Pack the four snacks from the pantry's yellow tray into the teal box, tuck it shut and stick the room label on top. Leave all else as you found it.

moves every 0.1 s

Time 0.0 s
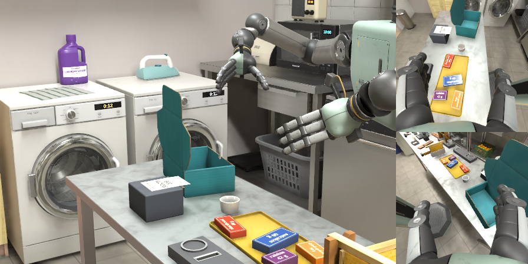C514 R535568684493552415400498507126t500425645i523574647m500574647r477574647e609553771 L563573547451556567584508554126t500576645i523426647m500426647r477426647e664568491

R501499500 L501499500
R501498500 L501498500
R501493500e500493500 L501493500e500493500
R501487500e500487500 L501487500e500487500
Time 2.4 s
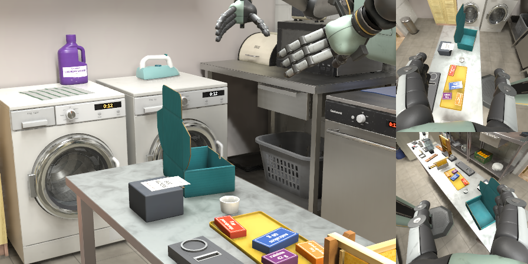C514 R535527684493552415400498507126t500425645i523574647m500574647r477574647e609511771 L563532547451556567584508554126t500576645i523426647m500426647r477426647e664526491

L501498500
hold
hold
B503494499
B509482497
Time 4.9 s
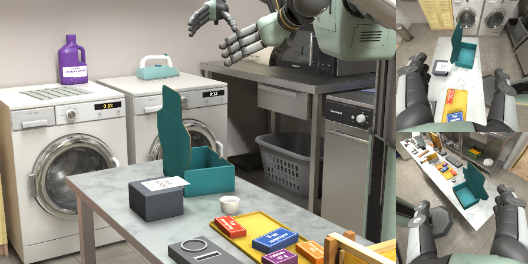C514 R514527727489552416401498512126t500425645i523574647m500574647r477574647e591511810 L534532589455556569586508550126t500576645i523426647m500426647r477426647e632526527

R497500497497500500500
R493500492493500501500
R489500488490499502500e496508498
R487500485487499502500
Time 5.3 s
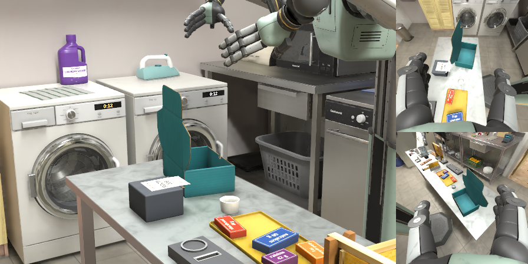C514 R509527723489542410401498511126t500425645i523574647m500574647r477574647e591512810 L534532589455556569586508550126t500576645i523426647m500426647r477426647e632526527

R485500484485500503500
R484501483485500503500
R485501485485500503500e494511496
R487502487486500503500e495510496
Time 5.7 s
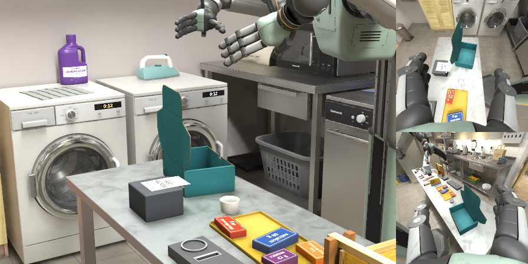C514 R502527716488520403401497511126t500425645i523574647m500574647r477574647e588517809 L534531589455556569586508550126t500576645i523426647m500426647r477426647e632526527

R490503489488501502500e495510497
R492503491491501502500e496509497
R496502494494501502500e496506498
R499500497497500501500e498504498
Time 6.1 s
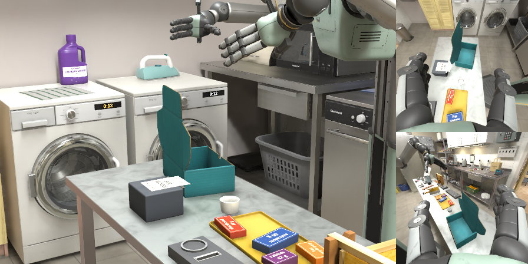C514 R499528712487509401401496512126t500425645i523574647m500574647r477574647e586521807 L534531589455556569586508550126t500576645i523426647m500426647r477426647e632526527

R501500500499500500500e499502499
hold
hold
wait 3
R502498500
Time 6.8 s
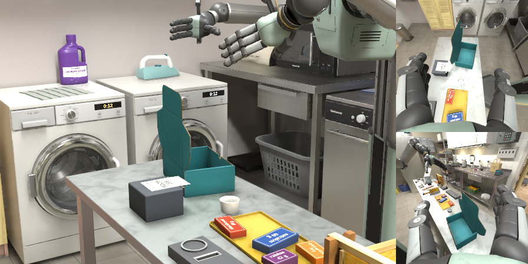C514 R499528712487508401401496513126t500425645i523574647m500574647r477574647e586521807 L534532589455556569586508550126t500576645i523426647m500426647r477426647e632526527

hold
hold
hold
R495510495501499500500t500502500i500498500m500498500r500498500 L505510493495505502500t500497500i500503500m500503500r500503500
R486522489503497501500t500506500i500494500m500494500r500494500 L509521485489510504500t500494500i500506500m500506500r500506500e508485497
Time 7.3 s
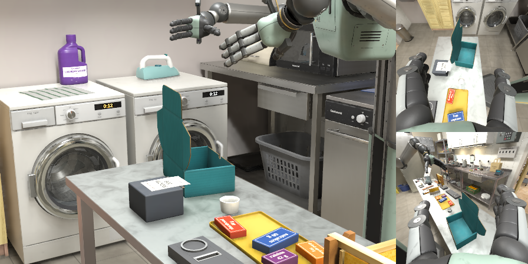C514 R498530712488509401401496512126t500425645i523573647m500573647r477573647e585522807 L535533588456558569588511547126t500575645i523427647m500427647r477427647e632525527

R479532484505495501500t500509500i500491500m500491500r500491500 L512531479485514505500t500491500i500509500m500509500r500509500e511475495
R475537480506494501500t500511500i500490500m500490500r500490500 L514536475482516505500t500489500i500510500m500510500r500510500e509478496
R474539479506494501500t500510500i500490500m500490500r500490500 L514538474481517506500t500490500i500511500m500511500r500511500
R475539479506494501500t500508500i500489500m500489500r500489500 L515538474480518507500t500492500i500511500m500511500r500511500
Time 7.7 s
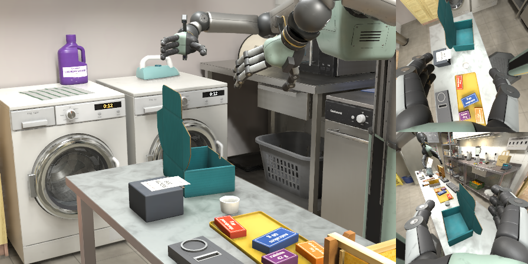C514 R487546704496516401400494503108t500436646i523561647m500561647r477561647e567529797 L540549577466571562594527521107t500564645i523439647m500439647r477439647e636518526

R475539479507494501500t500506499i500489499m500489499r500489499 L516538475480518507500t500494500i500510500m500510500r500510500
R475538480507495501500t500506499i500489499m500489499r500489499 L517537475480518506500t500494500i500504500m500504500r500504500
R475538480506495501500t500506500i500490500m500490500r500490500 L517538475480518506500t500494500i500503500m500503500r500503500
R476537481506495501500t500507499i500489500m500489500r500489500 L516538475480517506500t500501500
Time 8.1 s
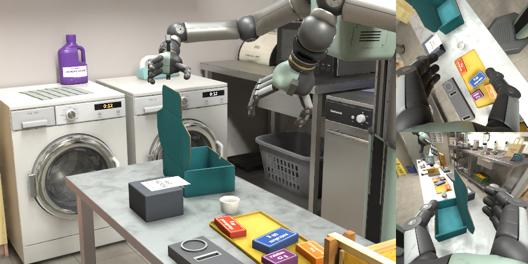C514 R476564695505524403400493493088t500443645i523549646m500549646r477549646e547530782 L546566566473584547591538486092t500557646i523447647m500447647r477447647e638517526

R480530485505496501500t500508499i500489500m500489500r500489500 L516539475480517506500t500492501i500508500m500508500r500508500e510499503
R487521490504497501500t500510500i500488500m500488500r500488500 L516538476480518506500t500500499i500501500m500501500r500501500e512498503
R495510496t500510500i500488500m500488500r500488500 L516537476480518507500t500497499e514504506
R499502500501500500500t500510500i500488500m500488500r500488500 L517538477480518507500t500499499e517513510
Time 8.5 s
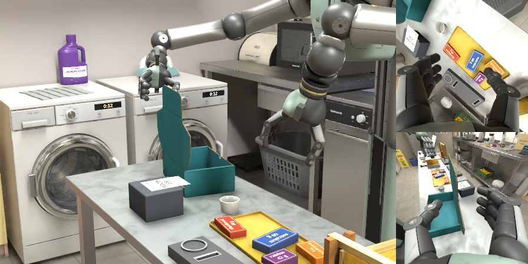C514 R469574689510529405401492488066t500452645i523535647m500535647r477535647e536528771 L553584554474593527579537451087t500554646i523450647m500450647r477450647e645518529

R501499501t500510500i500488500m500488500r500488500 L517538477480518507500e519513512
Rt500510500i500488500m500488500r500488500 L516538476480518506500e522512513
Rt500511500i500488500m500488500r500488500 L515538476481517506500e524522520
Rt500512500i500495500m500495500r500495500 L515539475481517507500e529535531
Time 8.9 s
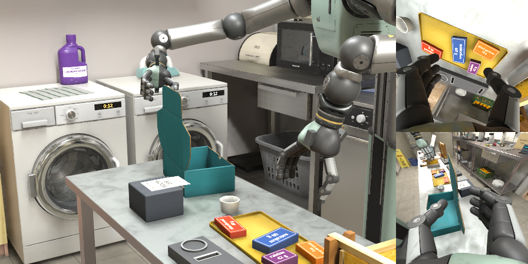C514 R469574690509530405401493488041t500463645i523521647m500521647r477521647e536527770 L560602542470595507559525423087t500553645i523449647m500449647r477449647e655526536

Rt500512500i500495500m500495500r500495500 L515539477481517507500e530546543
Rt500512500i500497500m500497500r500497500 L515540480482516506500e526550551
Rt500512500 L510534489489510504500e515537540
Rt500503499i500497499m500497499r500497499 L504527496495505502500
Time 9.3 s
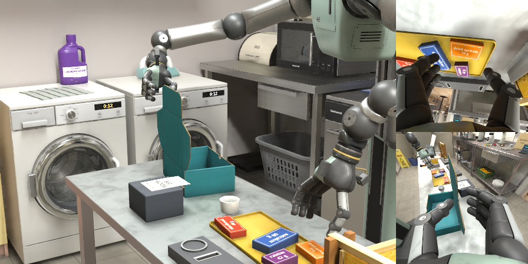C514 R470574690509530405401493488023t500476645i523517647m500517647r477517647e536528770 L565618533462592493540509409086t500553645i523449647m500449647r477449647e665544554

Rt500510496i500493498m500493498r500493498 L500515499
Rt500502500i500499500m500499500r500499500 L500505500499500500500
Rt500502500
Rt500507498i500498499m500498499r500498499
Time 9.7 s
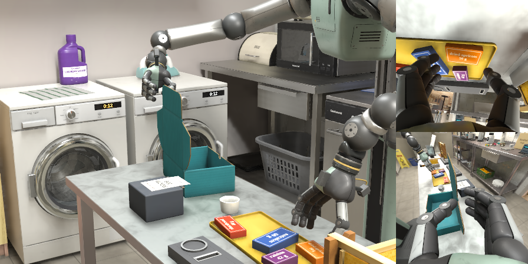C514 R469574689509530405401493488015t500481644i523514646m500514646r477514646e536528770 L565623533462592491538507408086t500553645i523449647m500449647r477449647e666546556

Rt500500501i500502501m500502501r500502501
R502499501t500501500i500501500m500501500r500501500
Rt500504499i500498500m500498500r500498500 L500498501
Rt500499501i500502500m500502500r500502500
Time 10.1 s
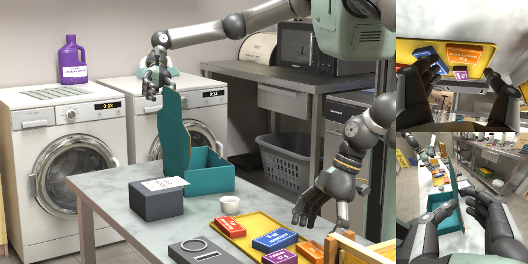C514 R469574690509530405401493488013t500484644i523514646m500514646r477514646e536528771 L565622533461592491539507408086t500553645i523449647m500449647r477449647e666546556

hold
hold
L499507500t500501500i500499500m500499500r500499500
L497516499
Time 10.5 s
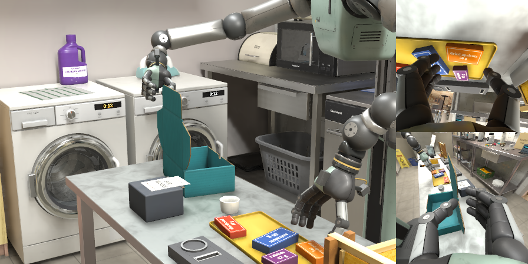C514 R469574690509530405401493488016t500483645i523516646m500516646r477516646e536528771 L565624533461592491539507408087t500553645i523449647m500449647r477449647e665547556

L496518499
L497515499
L498512500
L499511500499500500500
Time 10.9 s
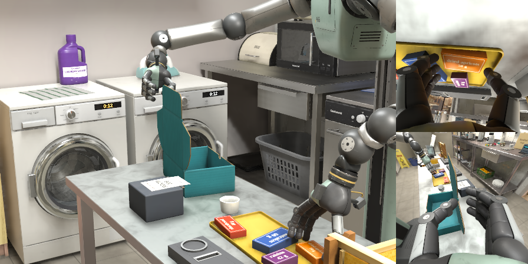C514 R469574690509530405401493488016t500483645i523516646m500516646r477516646e536528771 L563631532461592491539507408088t500554645i523448647m500448647r477448647e663550557

L500507500
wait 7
Lt500496500i500503500m500503500r500503500
Lt500492500i500506500m500506500r500506500
Lt500489500i500510500m500509500r500509500
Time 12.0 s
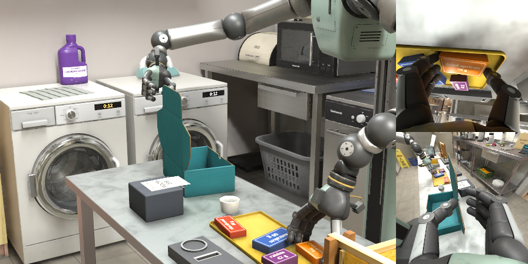C514 R469574690509530405401493488016t500483645i523516646m500516646r477516646e536528771 L562633532462592491539507408083t500551645i523449647m500450647r477450647e662550558

Lt500497500i500500499m500499500r500499500
L501500500i500500501m500501500r500499500
Lt500496500i500501500m500503500r500499500
Lt500494500i500503501m500505500r500503500
Li500503500
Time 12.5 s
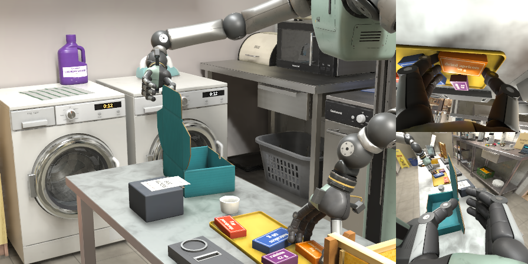C514 R469574690509530405401493488016t500483645i523516646m500516646r477516646e536528771 L562633532462592491539507408078t500547645i523452647m500452647r477454647e662550558

Lt500493500i500506500m500507500r500505500
hold
Lt500493500i500506500m500508500
Lt500492500i500506500r500502500
L501499500m500508500
L501497500t500492499i500507500r500502500
L501491500m500509500
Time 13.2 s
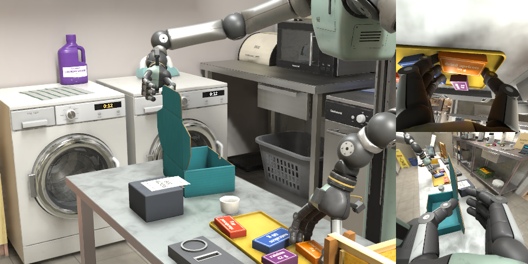C514 R469574690509530405401493488016t500483645i523516646m500516646r477516646e536528771 L563632532462592491539507408077t500547645i523453647m500452647r477458647e662550558

L501482500
L500473501
L500468501
L501473500
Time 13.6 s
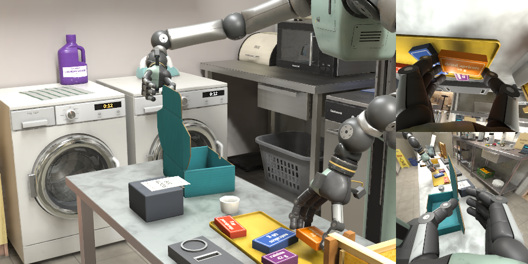C514 R469574690509530405401493488016t500483645i523516646m500516646r477516646e536528771 L562622532461592490539507408076t500547645i523453647m500453647r477459647e664546555

L501487500
hold
hold
L493497513
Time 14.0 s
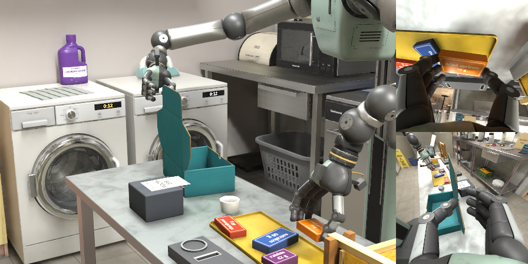C514 R469574690509530405401493488016t500483645i523516646m500516646r477516646e536528771 L563619532462592491539507408076t500547645i523453647m500453647r477459647e664545554

L485495526
L479493537
L475492543500501500500
L474492545
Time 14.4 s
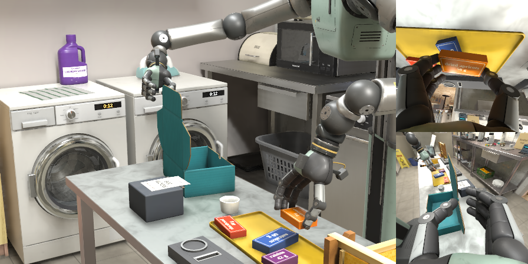C514 R469574690509530405401493488016t500483645i523516646m500516646r477516646e536528771 L554616547462592491538507408076t500547645i523453647m500453647r477459647e657548551

L474492545
L473492547501501500500
L473492547e447503479
L474492546e440497476
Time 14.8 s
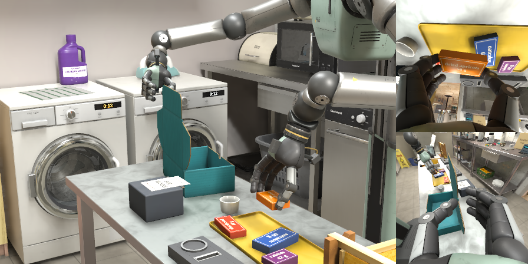C514 R469574690509530405401493488016t500483645i523516646m500516646r477516646e536528771 L542613567462592491537507407076t500547645i523453647m500453647r477459647e638552544

L476492543e439507490
L480494537501501500500e446514503
L483494533e450504500
L485495531501501500500e445488491
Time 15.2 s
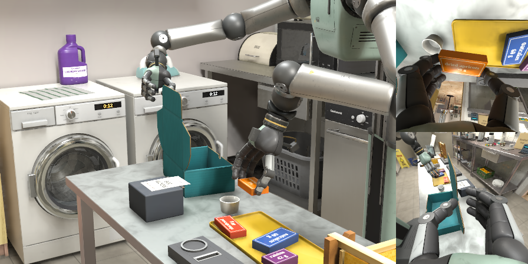C514 R469574690509530405401493488016t500483645i523516646m500516646r477516646e536528771 L532611584461592492537507407076t500547645i523453647m500453647r477459647e614554541

L486496527e444478489
L487496527e443475493
L488496527e446476499
L487496528500501500500e445476504
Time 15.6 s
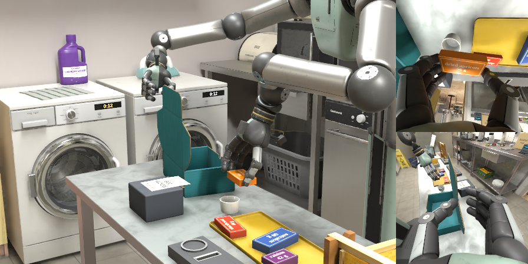C514 R469574690509530405401493488016t500483645i523516646m500516646r477516646e536528771 L526610595461592492537507407076t500547645i523453647m500453647r477459647e590544538

L487496530e443476510
L486496532e443476517
L485496535e444477522
L482495541500501500500e442477533
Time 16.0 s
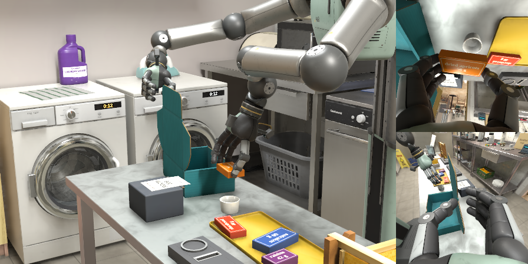C514 R469574690509530405401493488016t500483645i523516646m500516646r477516646e536528771 L519608609461592492536507407076t500547645i523453647m500453647r477459647e566534546

L481496545e444478541
L480496549500501500500e449478547
L481496549e455476549
L482497550e459472552
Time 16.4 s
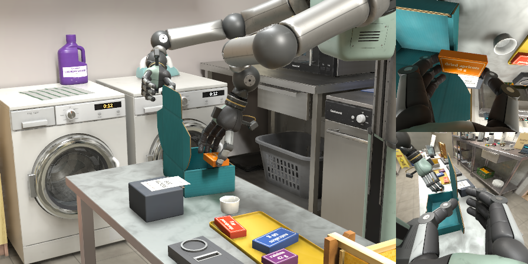C514 R469574690509530405401493488016t500483645i523516646m500516646r477516646e536528771 L510607630461592493535507407076t500547645i523453647m500453647r477459647e543524566

L483498548500501500500e467472553
L483498548e473472555
L484498549e478471558
L484498549501501500500e484471558
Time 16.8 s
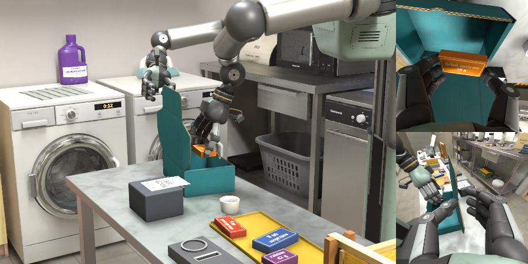C514 R469574690509530405401493488016t500483645i523516646m500516646r477516646e536528771 L502607652461592493534507406076t500547645i523453647m500453647r477459647e530511591

L485498544e492483550
L489498535e497495536
L493499523e500501525
L497499510
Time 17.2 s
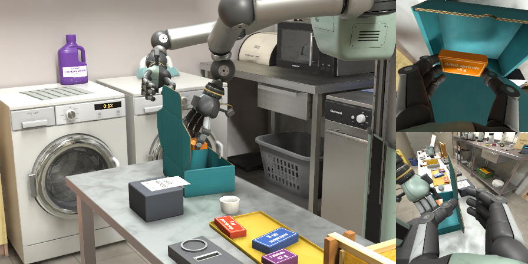C514 R469574690509529405401493488016t500483645i523516646m500516646r477516646e536528771 L496607668461592493534507406076t500547645i523453647m500453647r477459647e528506608

hold
hold
hold
hold
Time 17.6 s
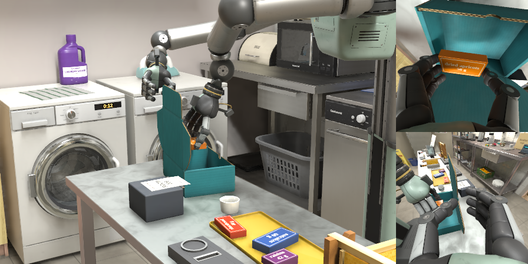C514 R469574690509530405401493488016t500483645i523516646m500516646r477516646e536528771 L496607668461592494533508406076t500547645i523453647m500453647r477459647e528506608

hold
hold
L502499498
hold
hold
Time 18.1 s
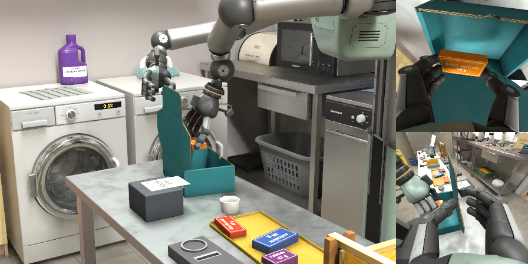C514 R469574690509530405401493488016t500483645i523516646m500516646r477516646e536528771 L496607668461592494533508406076t500547645i523453647m500453647r477459647e528506608

hold
L501511499
L502525499
L503534499
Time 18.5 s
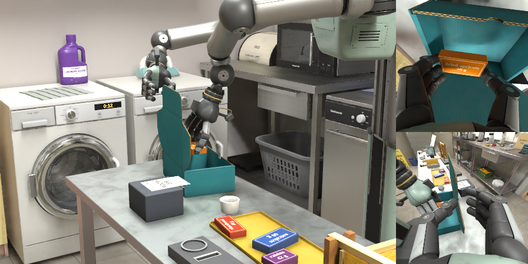C514 R469574690509530405401493488016t500483645i523516646m500516646r477516646e536528771 L496612668461592494533508406076t500547645i523453647m500453647r477459647e528510609

L502537498
L502538498
L503535499e505520508
L502525499
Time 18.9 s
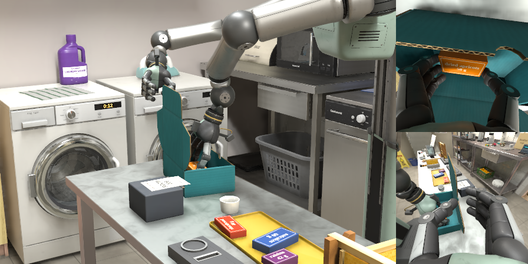C514 R469574690509530405401493488016t500483645i523516646m500516646r477516646e536528771 L496629668461592493533507406076t500547645i523453647m500453647r477459647e531520612

L502516499
L501507500
hold
hold
